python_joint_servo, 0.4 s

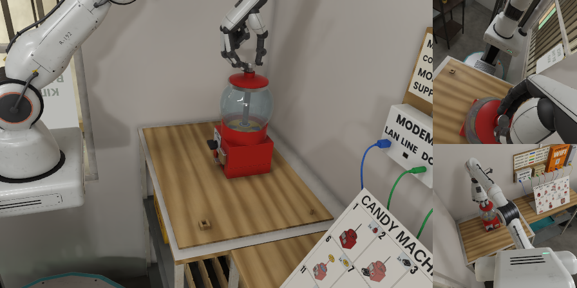R joints -9 39 47 -50 143 147, 669 87 360, 31 -9 -95, -92 21 -32, 24, tips 21 43 176, 34 88 177, 9 90 178, -15 61 79, -31 60 72. Torso joints 589. Base. Camera 248 -882 701, 28 81 -51, 95 -30 5
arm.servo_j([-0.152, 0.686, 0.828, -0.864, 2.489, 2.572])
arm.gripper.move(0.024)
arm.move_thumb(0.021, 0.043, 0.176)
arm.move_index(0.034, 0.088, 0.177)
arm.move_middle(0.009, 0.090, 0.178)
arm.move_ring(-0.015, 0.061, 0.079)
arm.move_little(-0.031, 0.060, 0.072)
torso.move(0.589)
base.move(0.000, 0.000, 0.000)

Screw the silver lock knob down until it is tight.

arm.servo_j([-0.126, 0.673, 0.848, -0.693, 2.381, 2.941])
arm.gripper.move(0.010)
arm.move_thumb(0.022, 0.058, 0.172)
arm.move_index(0.033, 0.083, 0.176)
arm.move_middle(0.008, 0.081, 0.174)
arm.move_little(-0.030, 0.059, 0.072)
